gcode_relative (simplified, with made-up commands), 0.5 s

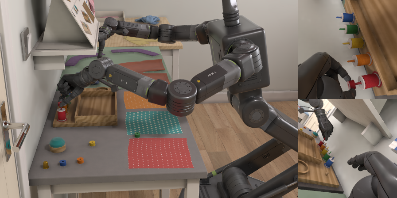R 641 -259 909, 27 50 -82, 39 72 57, 96, tips 15 -12 123, 21 106 124, 4 106 125, -13 107 122, -28 104 102. L 752 189 868, 67 22 -71, -30 95 0, 7, tips 15 -32 124, 15 -63 125, 7 -44 67, -10 -42 59, -22 -41 53. Base. Camera 580 1683 1478, -9 -92 -38, -99 10 0

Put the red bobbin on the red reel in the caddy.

T2 G91 G1 X0.7 Y0.5 Z-11.4 A0.0 B0.0 C0.0 S0.0
